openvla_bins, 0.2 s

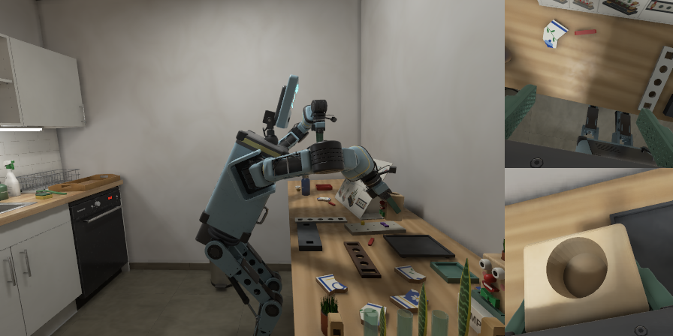R 563 156 1081, 61 79 4, -11 13 -98, 74. L 374 -131 1495, 6 99 14, -11 14 -98, 110. Base. Camera 451, -5 -99 -14

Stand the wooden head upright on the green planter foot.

128 128 128 128 128 128 148 128 128 128 128 128 128 255 130 107 128
